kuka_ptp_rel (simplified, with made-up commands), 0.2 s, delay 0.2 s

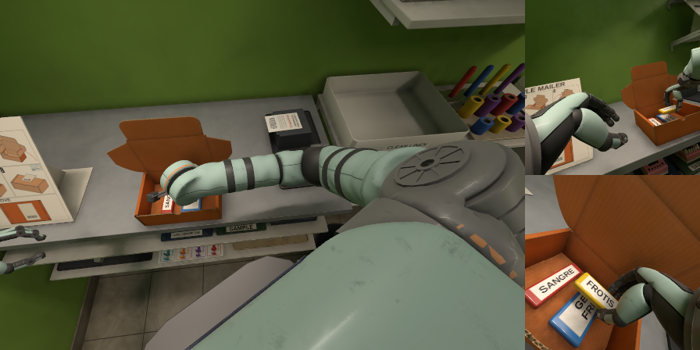R joints 38 24 -59 101 47 -118 136, 440 -81 948, 4 7 -100, 87 -49 0, 25, tips 13 21 104, 18 58 105, 3 58 105. L joints 7 54 -14 100 127 -50 -14, 427 245 1050, 0 -71 -71, -85 37 -38, 22, tips 13 -22 105, 18 -56 105, 4 -57 105. Torso joints 405. Base. Head -35 56. Camera 55 -39 1525, 45 -32 -83, -58 -81 1

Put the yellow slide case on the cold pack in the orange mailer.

R: PTP_REL {A1 0.06, A2 -0.27, A3 -1.30, A4 -1.85, A5 -1.45, A6 2.46, A7 -0.19}
R: GRIP(9.7)
R: SET_thumb({thumb_x -0.8, thumb_y -4.9, thumb_z 3.0})
R: SET_index({index_x -0.3, index_y 3.4, index_z 1.9})
R: SET_middle({middle_x 0.8, middle_y 1.4, middle_z 0.9})
L: GRIP(21.9)
